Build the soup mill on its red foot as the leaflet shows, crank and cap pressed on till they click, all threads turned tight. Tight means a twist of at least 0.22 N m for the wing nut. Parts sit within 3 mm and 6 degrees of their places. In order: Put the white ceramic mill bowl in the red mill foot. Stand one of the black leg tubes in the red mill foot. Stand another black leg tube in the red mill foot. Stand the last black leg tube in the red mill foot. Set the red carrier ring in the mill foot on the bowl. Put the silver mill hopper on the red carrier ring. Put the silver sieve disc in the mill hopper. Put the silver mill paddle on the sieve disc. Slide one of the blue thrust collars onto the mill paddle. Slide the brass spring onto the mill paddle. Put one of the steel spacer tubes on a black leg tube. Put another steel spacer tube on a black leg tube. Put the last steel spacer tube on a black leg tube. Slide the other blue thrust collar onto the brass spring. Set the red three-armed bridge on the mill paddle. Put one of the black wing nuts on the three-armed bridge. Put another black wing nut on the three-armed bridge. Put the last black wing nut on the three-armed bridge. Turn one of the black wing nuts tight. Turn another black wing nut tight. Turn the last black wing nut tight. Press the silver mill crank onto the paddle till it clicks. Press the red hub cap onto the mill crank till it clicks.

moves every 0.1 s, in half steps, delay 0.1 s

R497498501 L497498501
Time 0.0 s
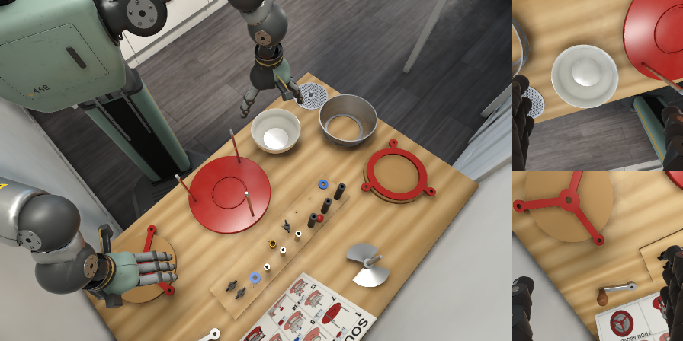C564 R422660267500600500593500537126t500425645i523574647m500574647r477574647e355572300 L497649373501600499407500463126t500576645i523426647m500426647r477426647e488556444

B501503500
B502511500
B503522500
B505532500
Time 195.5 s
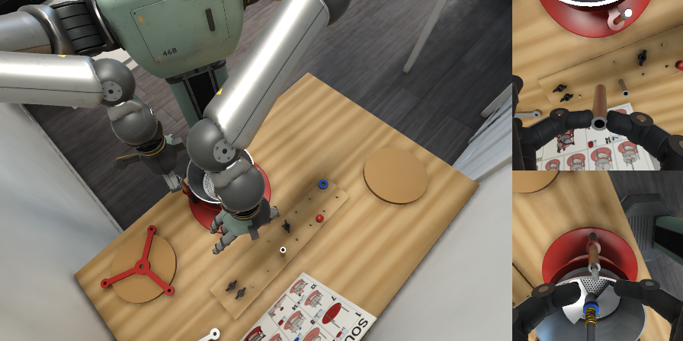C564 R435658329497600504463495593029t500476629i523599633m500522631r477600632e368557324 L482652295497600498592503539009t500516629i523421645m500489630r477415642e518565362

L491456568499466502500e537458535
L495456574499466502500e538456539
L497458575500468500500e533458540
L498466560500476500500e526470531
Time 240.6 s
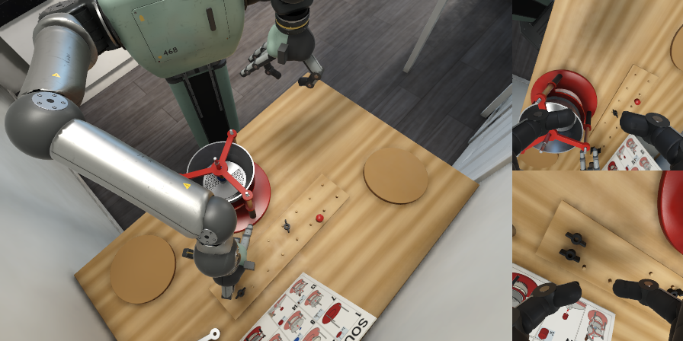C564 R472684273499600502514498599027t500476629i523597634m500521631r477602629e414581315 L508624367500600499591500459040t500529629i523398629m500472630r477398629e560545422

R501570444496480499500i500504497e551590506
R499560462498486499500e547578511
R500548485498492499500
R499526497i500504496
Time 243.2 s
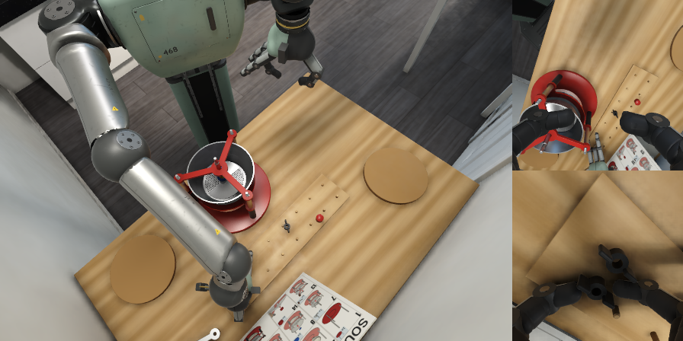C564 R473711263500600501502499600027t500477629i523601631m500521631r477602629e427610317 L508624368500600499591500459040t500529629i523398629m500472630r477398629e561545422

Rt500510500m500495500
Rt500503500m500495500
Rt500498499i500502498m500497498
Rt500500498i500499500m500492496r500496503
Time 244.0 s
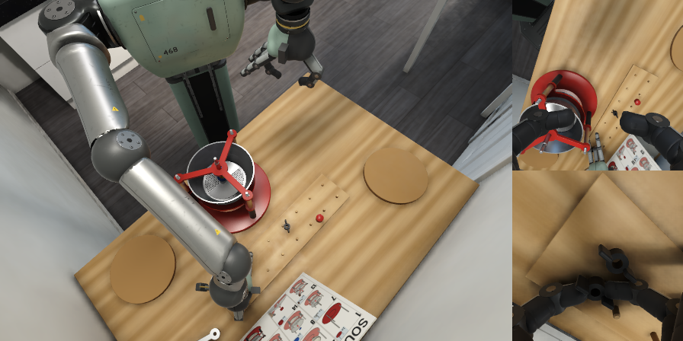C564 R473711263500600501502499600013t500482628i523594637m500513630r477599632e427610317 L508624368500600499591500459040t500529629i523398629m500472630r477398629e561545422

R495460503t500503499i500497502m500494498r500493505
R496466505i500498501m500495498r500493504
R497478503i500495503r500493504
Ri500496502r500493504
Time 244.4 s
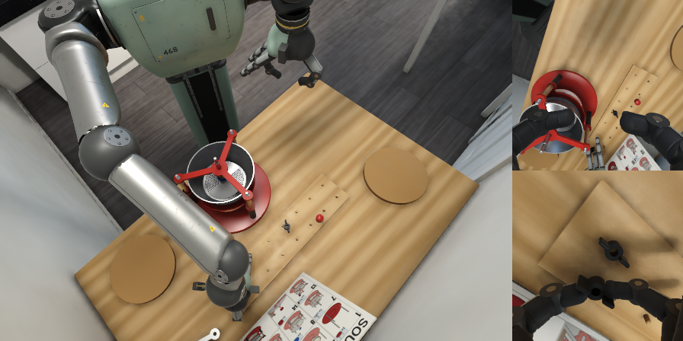C564 R473704263500600500502500600013t500482628i523590639m500513630r477591638e425605315 L508624368500600499591500459040t500529629i523398629m500472630r477398629e561545422

Ri500496502r500494504
Ri500497502r500494503
R497494503i500496502r500495502
R498470508
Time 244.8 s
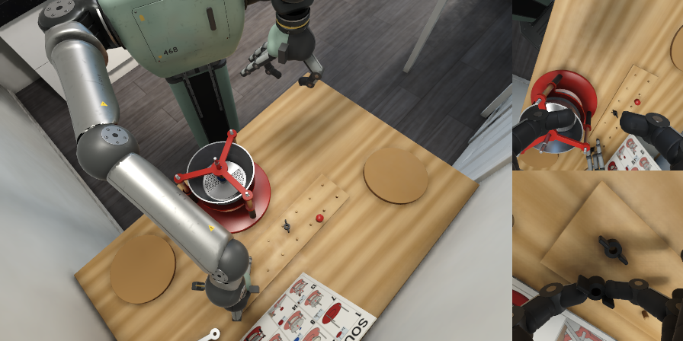C564 R473703263500600501502499600013t500482628i523585642m500513630r477582643e425604315 L508624367500600499591500459040t500529629i523398629m500472630r477398629e561545422

R498444514i500499500
R501428536500498500500i500499500
R505420558
R506412561502498501500t500503499i500498501m500494497
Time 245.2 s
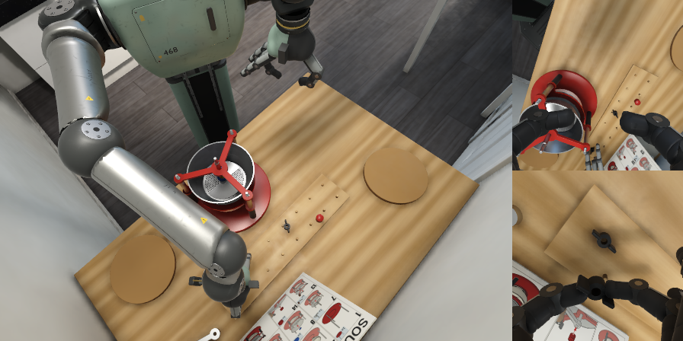C564 R474691268500600500501500600013t500482628i523581643m500513630r477580644e417592313 L508624367500600499591500459040t500529629i523398629m500472630r477398629e561545423

R506406554t500504499i500498501m500493497r500499501
R507406550503498499500t500505498i500498501m500491495e488430513
R506406552503498499500i500498501m500490495e492424518
R507410559502498501500t500506497m500489494r500499501e493428523
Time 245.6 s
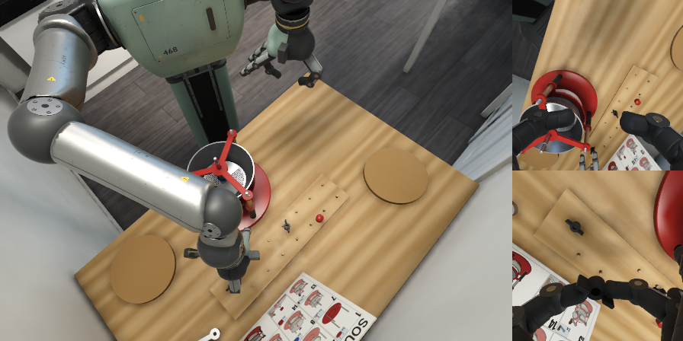C564 R475671280500600501499499600013t500482628i523580644m500513630r477579644e412576315 L508624367500600499591500459040t500529629i523398629m500472630r477398629e561545422

R507422569502498501500t500507497m500488494e494434525
R511442585502496501500t500506497i500499501m500490495r500499501e494442525
R512464596504496501500t500503499i500498501m500494497r500498500e495456522
R514486603504496501500i500499500m500495497r500499500e498476512
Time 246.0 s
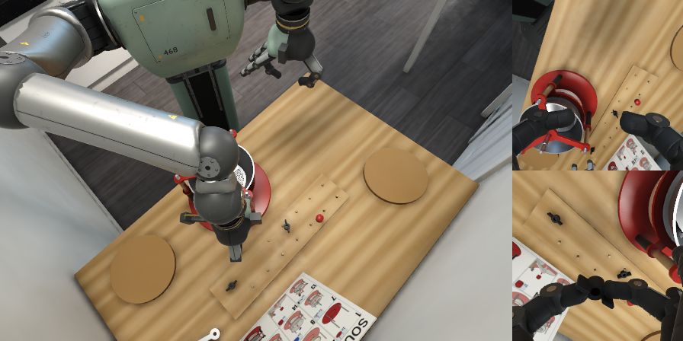C564 R478656296499600501497499600012t500482628i523578645m500513630r477578645e409563321 L508624368500600499591500459040t500529629i523398629m500472630r477398629e560545422

R513504598502496501500e501494503
R510508581i500501499e504502499
R507506559503498499500i500502499r500502499e506504500
R502504532i500502499
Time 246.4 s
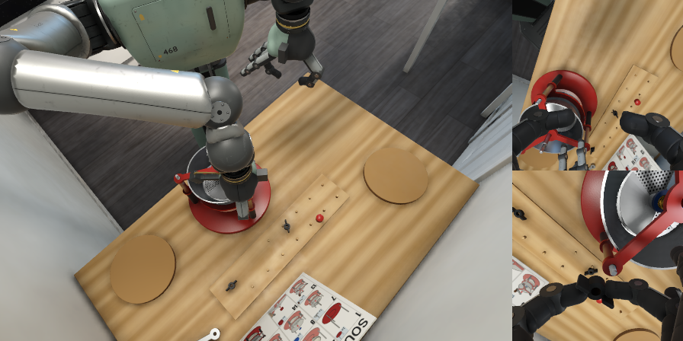C564 R480656313499600502495498600013t500482629i523577645m500513630r477577645e409562321 L508624368500600499591500459040t500529629i523398629m500472630r477398629e561545422

Rt500503499r500502499
hold
hold
hold
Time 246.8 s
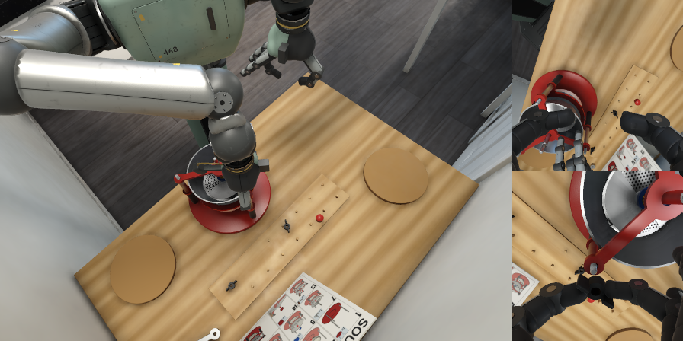C564 R481656317499600503494497600013t500482629i523579644m500513630r477579644e409562321 L508624368500600499591500459040t500529629i523398629m500472630r477398629e561545422

hold
R497502501497500501500
R498508499496500501500
R498510499494500500500
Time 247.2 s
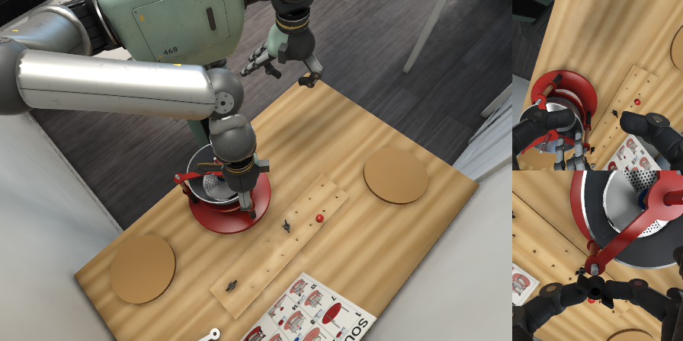C564 R481657317499600502494498600013t500482629i523579644m500513630r477579644e410562321 L508624368500600499591500459040t500529629i523398629m500472630r477398629e560545422

R499510502494500500500
R499508502
R497510501
R497510501
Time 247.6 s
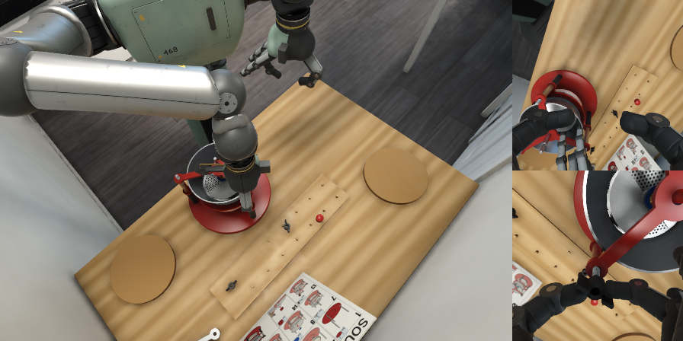C564 R481660317499600499495501600013t500482629i523579644m500513630r477579644e411563321 L508624368500600499591500459040t500529629i523398629m500472630r477398629e561545422

R497510501
R497510501
R497510501
R497510501
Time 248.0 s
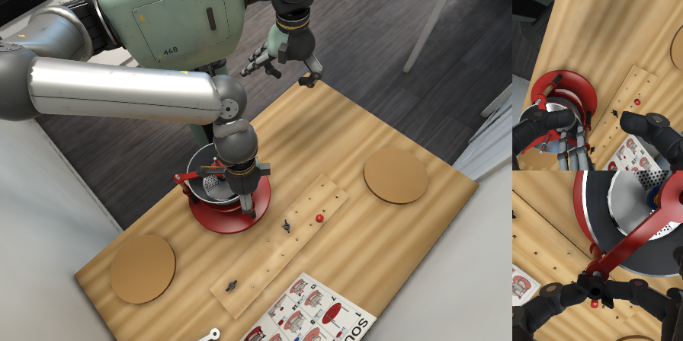C564 R481662317499600499495501600013t500482629i523579644m500513630r477579644e411564320 L508624368500600499591500459040t500529629i523398629m500472630r477398629e561545422

R497510501
R497510501
R497510501
R497508501
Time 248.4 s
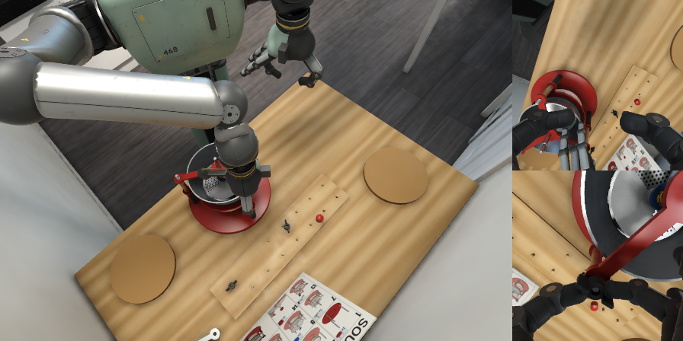C564 R481665317499600499494501600013t500482629i523579644m500513630r477579644e412566320 L508624368500600499591500459040t500529629i523398629m500472630r477398629e561545422

R497504501
Rt500504498m500494498
Rt500505498m500493497
Rt500505497i500499501m500492496r500499501
R497498501t500506497m500490496
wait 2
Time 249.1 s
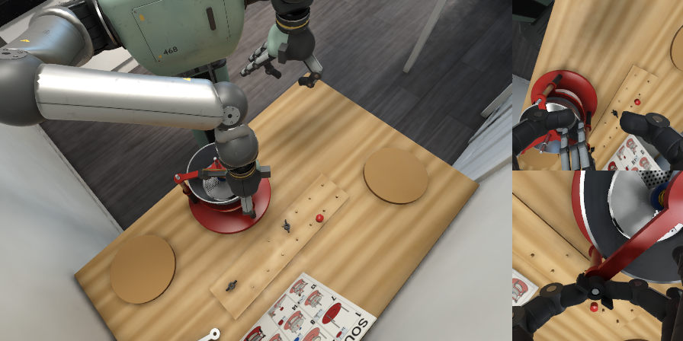C564 R481665317499600499494501600013t500482628i523578645m500513630r477578645e412566319 L508624368500600499591500459040t500529629i523398629m500472630r477398629e560545422

Ri500499500r500499500
Rt500505498m500491496
Rt500502499m500496498 L514498509
Rt500500499i500501500m500499500r500501500 L540498519e513504540
Rt500499500m500501500 L562500528e519510560
Rt500499500 L578498533e528526563
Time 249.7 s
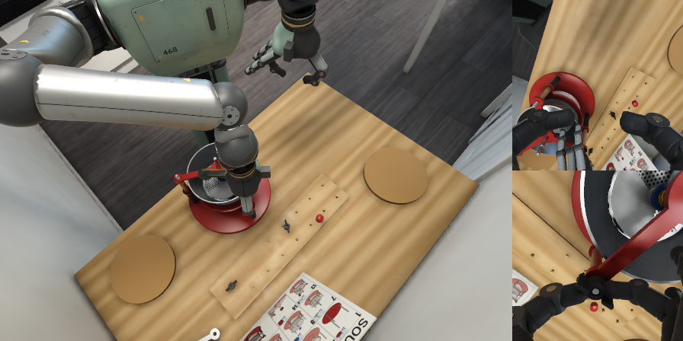C564 R481665317499600499494501600014t500482629i523578645m500513630r477578645e412566319 L512624369500600499591500459040t500529629i523398629m500472630r477398629e562546427

Rt500499500m500501500 L572498531e529532549
Rt500498500m500502500 L553498523e521524534
Rt500494500i500504498m500507500r500504498 L529498513e509512518
Rt500494500i500514492m500509500r500513493 L509498505
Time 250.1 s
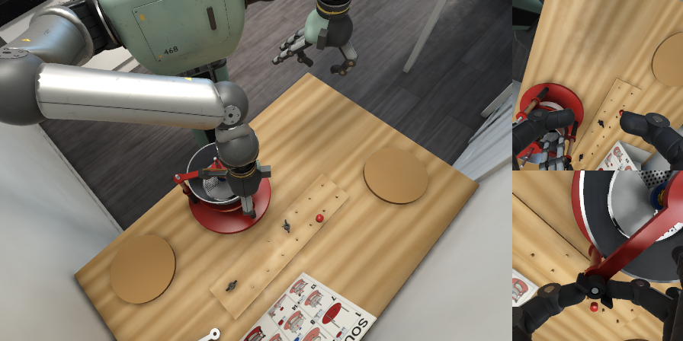C564 R481665317499600499495501600018t500480629i523579645m500515630r477579645e412566319 L528624376499600499591500459040t500529629i523398629m500472630r477398629e568553440

R496484499t500497500m500506500r500517489
R495462496500498500500i500513491m500502500r500516489
R490454478500492500500t500501500i500512491
R483458455500486500500i500510492r500508494
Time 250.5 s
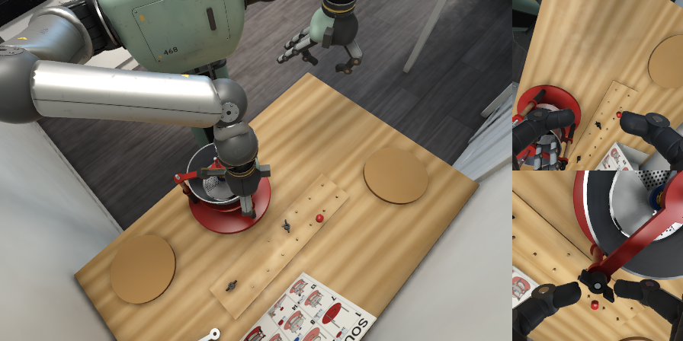C564 R481662316499600499494501600029t500476628i523592637m500522630r477594636e411564320 L529624376500600499591500459040t500529629i523398629m500472630r477398629e568553440

R476476431500480500500t500501501r500505496
R470500415500476500500
R470522411501476498500i500502499r500501499
R470536415501476498500
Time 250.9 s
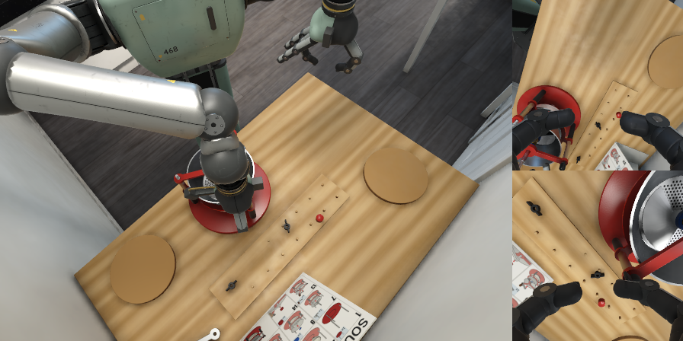C564 R476658300499600499478501597027t500477629i523601630m500522630r477602629e407563320 L529624376500600499591500459040t500529629i523398629m500472630r477398629e568552440

R474550424500478500500
R475560433500480500500
R480572445498482499500r500502498
R483580453498486499500
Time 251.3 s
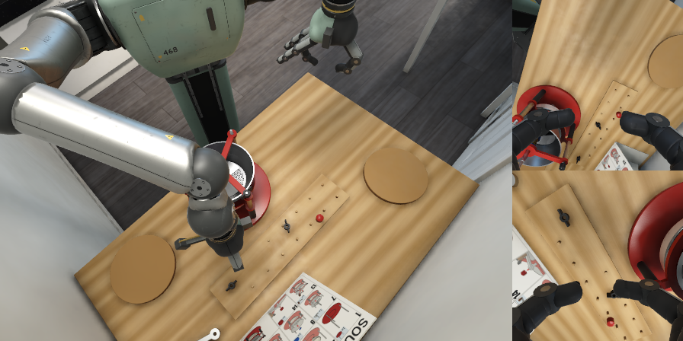C564 R472668285499600500464499593027t500477629i523603629m500522630r477601631e408569317 L529624376500600499591500459040t500529629i523398629m500472630r477398629e568553440

R484584457500488500500e513572479
R482584457498488499500e509582478
R480580456498486499500e510584482
R481570454501486498500
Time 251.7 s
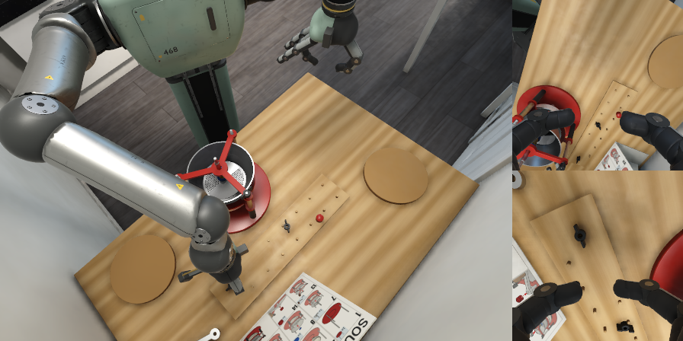C564 R468688273499600500453500588027t500477629i523603629m500522630r477601631e411588312 L529624376500600499591500459040t500529629i523398629m500472630r477398629e568553440

R487560467501490498500
R494548486498496499500e513550498
R496530501e503536497
R497510503e503518499
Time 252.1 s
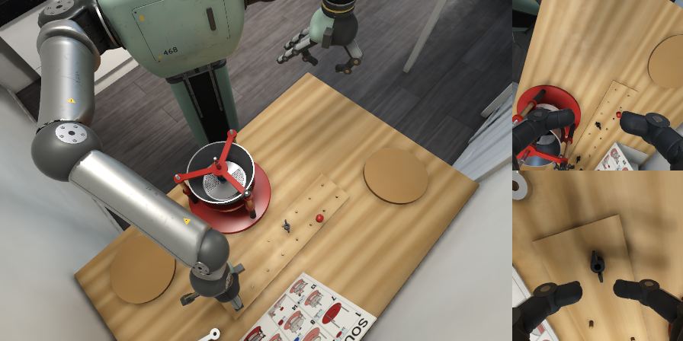C564 R466701268500600501448499585027t500477629i523602629m500522630r477601631e413598311 L529624376500600499591500459040t500529629i523398629m500472630r477398629e568553440

hold
hold
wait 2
L496498501
L494498500
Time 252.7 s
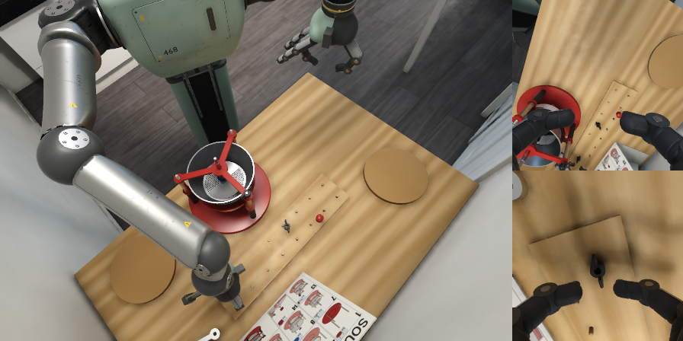C564 R466701267500600500448500586027t500477629i523602629m500522630r477601631e413598311 L529624376500600499591500459040t500529629i523398629m500472630r477398629e568553440

hold
hold
hold
R497510503
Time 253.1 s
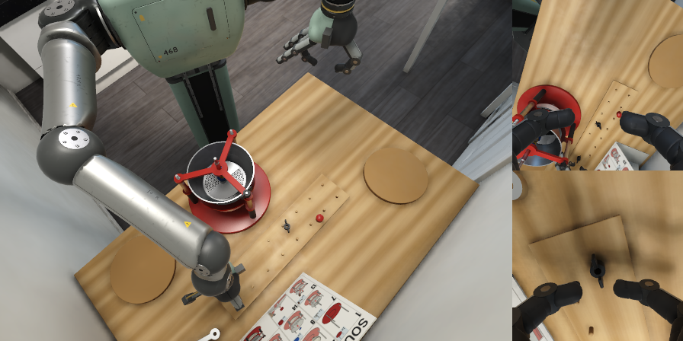C564 R466701267500600500448500586027t500477629i523602629m500522630r477601631e413598311 L529624376500600499591500459040t500529629i523398629m500472630r477398629e568552440

R496524505
R496530505
R497530503
R497528501
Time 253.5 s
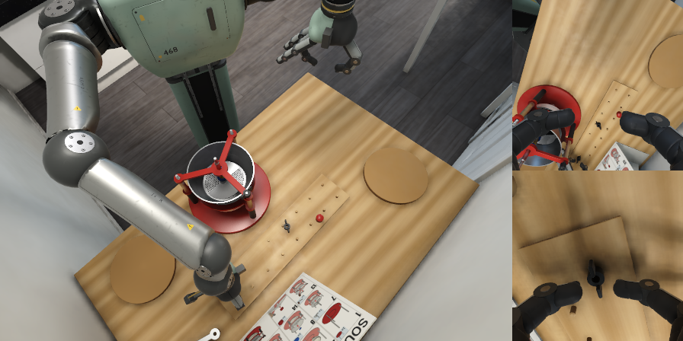C564 R466707268500600500448500586027t500477629i523602629m500522630r477601631e413601311 L529624376500600499591500459040t500529629i523398629m500472630r477398629e568552440

R497524501
R497516501
R497504501
hold
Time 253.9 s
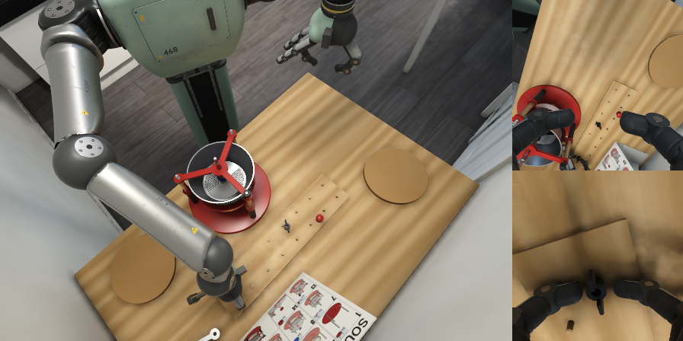C564 R466711268500600500448500586027t500477629i523602629m500522630r477601631e415605311 L529624376500600499591500459040t500529629i523398629m500472630r477398629e568552440

Rt500499500
Rt500501500m500499500r500502498
Rt500505500m500495500
Rt500508500m500492500
hold
Rt500502499i500499501m500496498r500501499
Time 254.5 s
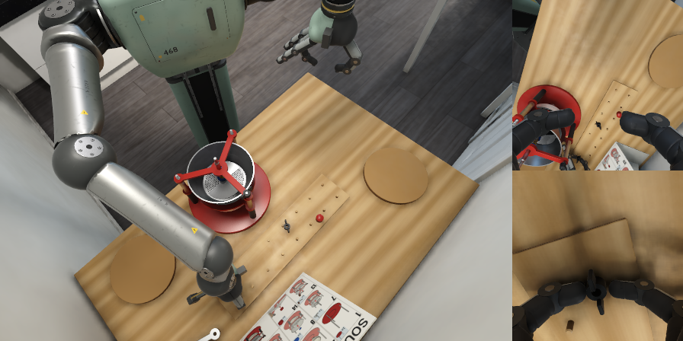C564 R466711268500600500448500586015t500483629i523602629m500516630r477600631e415605311 L529624376500600499591500459040t500529629i523398629m500472630r477398629e568552440

Rt500503498i500496503m500493496r500498501
R497496501t500505496i500493506m500490494r500495504
R497482501i500494505r500494505
R497466501t500506497i500494505m500490496r500495503
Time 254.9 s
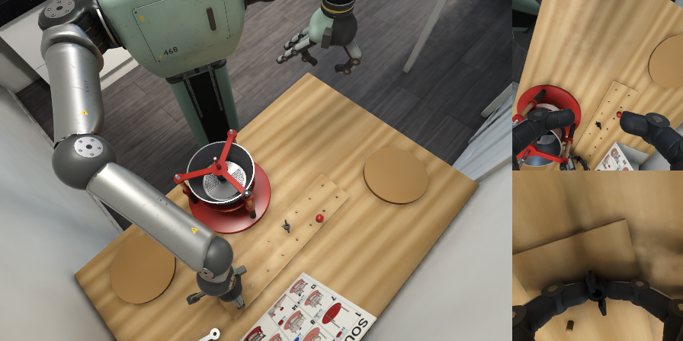C564 R466711268500600500448500586012t500484628i523598633m500514629r477594636e415605311 L529624376500600499591500459040t500529629i523398629m500472630r477398629e568552440

R497460501t500506498i500494505r500497502
R497466503i500493505r500498502
R497478503t500507497m500489495r500494503
Rr500496502
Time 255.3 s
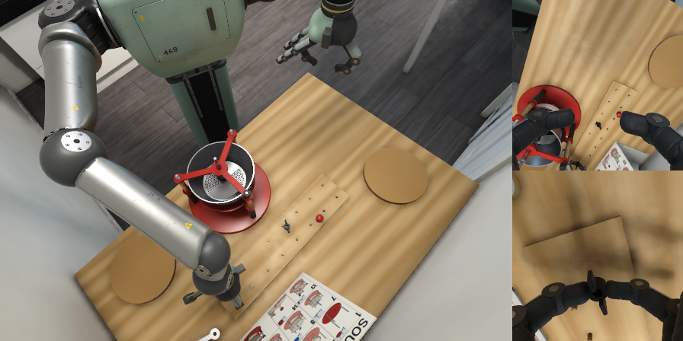C564 R466703268500600500448500586012t500484628i523591639m500514630r477591639e413600311 L529624376500600499591500459040t500529629i523398629m500472630r477398629e568552440

Ri500497502r500499500
hold
R497494501
R497470503
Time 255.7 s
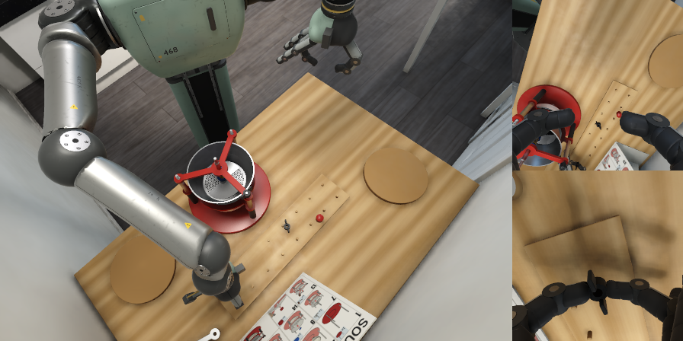C564 R466703268500600500448500586012t500484628i523587641m500514630r477583644e413599311 L529624376500600499591500459040t500529629i523398629m500472630r477398629e568552440

R497446510
R499430531
R501424557502498501500
R500416561
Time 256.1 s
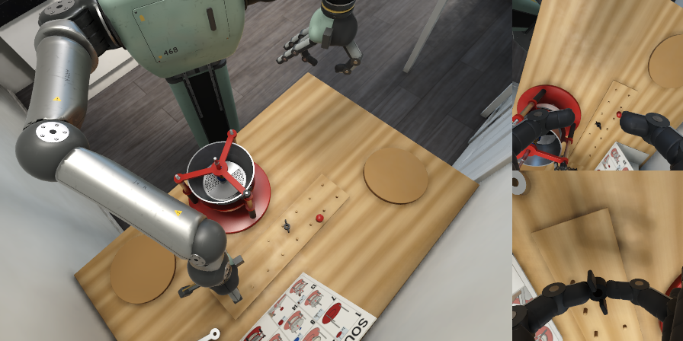C564 R467689274500600500448500585012t500484628i523587641m500514630r477583644e407590311 L529624376500600499591500459040t500529629i523398629m500472630r477398629e568552440

R499408556
R500408554e481436513
R501410557501500503500e491428520
R501416563e495430523
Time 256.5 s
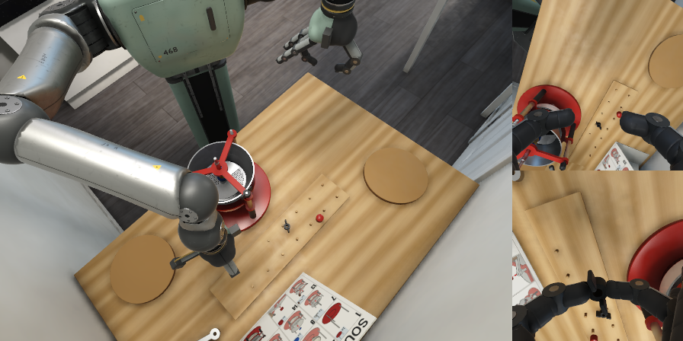C564 R467672284499600500447500585012t500484628i523587641m500514630r477583644e402579312 L529624376500600499591500459040t500529629i523398629m500472630r477398629e568552440

R501420570502498501500e493428529
R501426576502498501500e492434531
R499430582e495434534
R501434584501500503500e494442532
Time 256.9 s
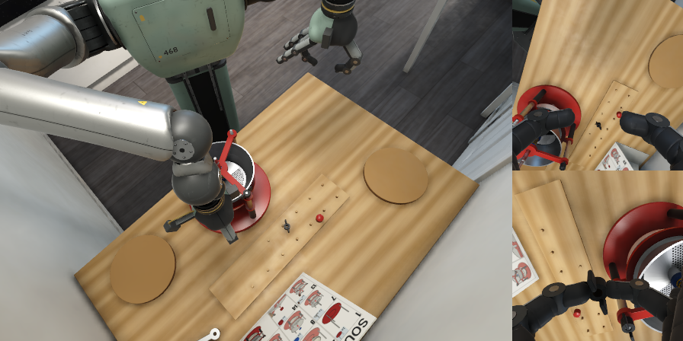C564 R467655300498600500446499584012t500484628i523587641m500514630r477583644e399564318 L529624376500600499591500459040t500529629i523398629m500472630r477398629e568552440

R501442584e496458526
R503466591504498501500e498474518
R502494599e504474520
R501514603501498503500e514484515
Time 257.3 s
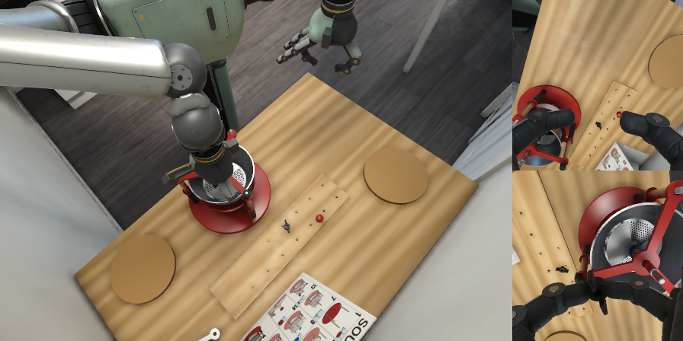C564 R468646322497600501446497584012t500484628i523587641m500514630r477583644e397552325 L529624376500600499591500459040t500529629i523398629m500472630r477398629e568552439

R501522603501498503500e520498504
R503526602502498501500e526508498
R502526599502498501500e532510498
R500528599502498501500e540510500
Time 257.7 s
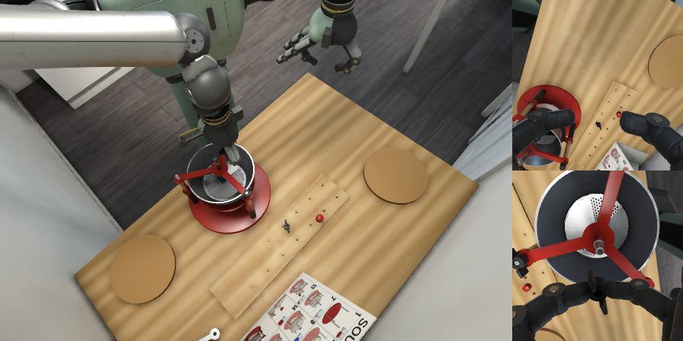C564 R469651344496600501445497583012t500484628i523587641m500514630r477583644e403552326 L529624376500600499591500459040t500529629i523398629m500472630r477398629e568552439

R502526593502498501500e543510503
R501520576
R499512556502500501500
R497506530t500507498m500488494
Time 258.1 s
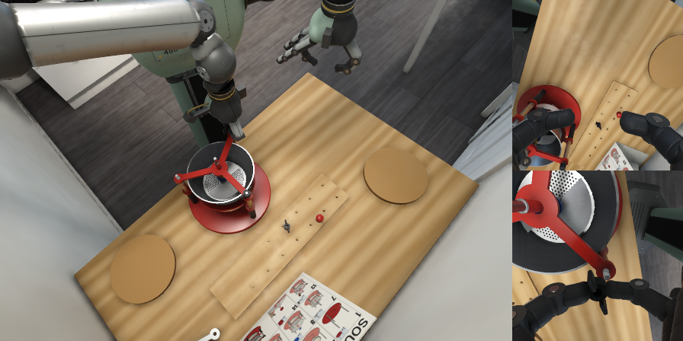C564 R469656361495600502444496583012t500484628i523587641m500514630r477583644e411554327 L529624376500600499591500459040t500529629i523398629m500472630r477398629e568552439

hold
hold
R498498499
hold
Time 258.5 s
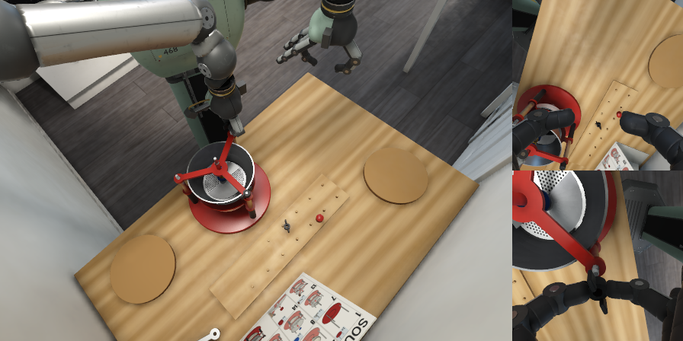C564 R469656362495600502444495583011t500485629i523587641m500514630r477583644e412554327 L529624376500600499591500459040t500529629i523398629m500472630r477398629e568552439

hold
R497502501
R497506501499498497500
R497510501497498495500
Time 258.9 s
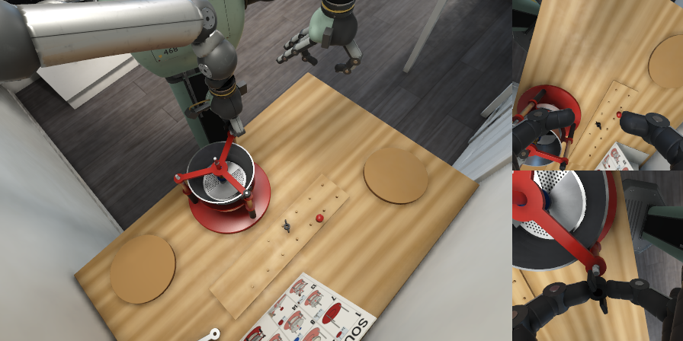C564 R469657362496600502444496582011t500485629i523587641m500514630r477583644e412554327 L529624376500600499591500459040t500529629i523398629m500472630r477398629e568552439

R497510501498500493500
R497510501
R497510501
R497510501
